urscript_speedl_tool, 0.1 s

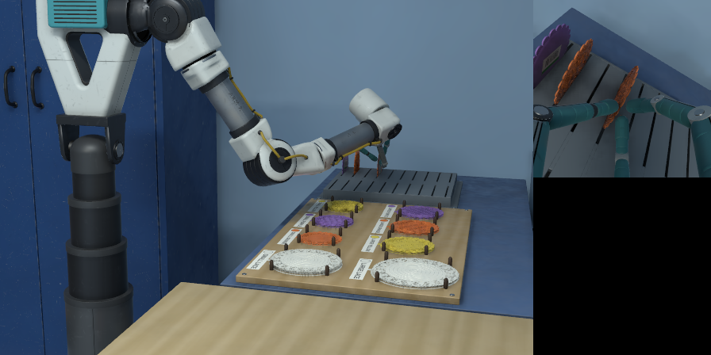R 323 434 2189, 22 61 76, 96 0 -28, 10, tips 0 -12 200, 10 6 199, -10 5 199. Base. Camera 1300, 0 22 98, 100 0 0

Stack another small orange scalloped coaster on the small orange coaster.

speedl(in_tool([0.003, -0.004, 0.022, 0.00, 0.00, 0.00]), a=5)
rq_move(251)
set_thumb([0.000, 0.027, 0.000])
set_index([-0.029, -0.015, 0.000])
set_middle([0.016, -0.005, -0.005])
set_base([0.000, 0.000, 0.00])
